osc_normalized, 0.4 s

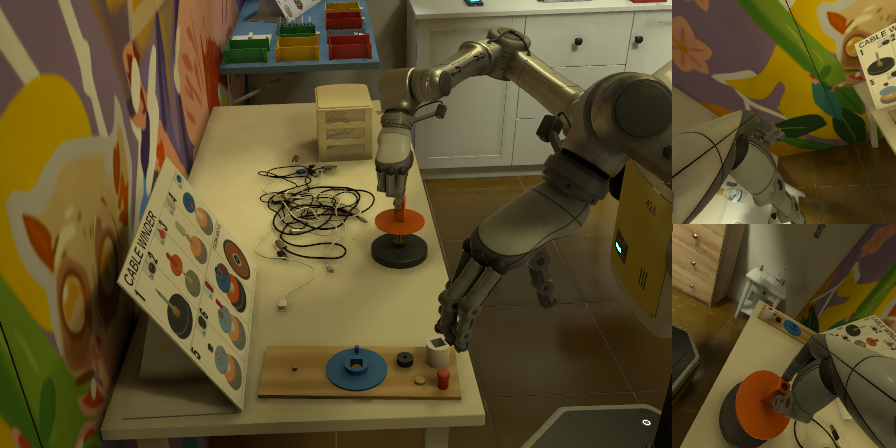R 521 -235 128, 0 3 -100, 25 97 3, 7, tips 16 34 134, 17 64 135, 7 49 68, -11 47 60. L 476 452 367, 1 0 -100, -91 -42 0, 104, tips 9 10 133, 25 -112 135, 6 -113 135, -11 -113 131. Base. Camera 636 1067 838, 1 -86 -50, -100 1 -3

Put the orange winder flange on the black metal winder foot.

[0.001, -0.001, -0.063, 0.000, 0.000, 0.000, 1.00, 0.000, 0.000, 0.000, 0.000, 0.000, 0.000, 0.000, 0.000, 0.000, 0.000, 0.000, 0.000, 0.000, 0.000, 0.000, 0.000, 0.000, 0.000, -1.00, 0.000, 0.000, 0.000, 0.000, 0.000, 0.000, 0.000, 0.000, 0.000, 0.000, 0.000, 0.000, 0.000, 0.000, 0.000]
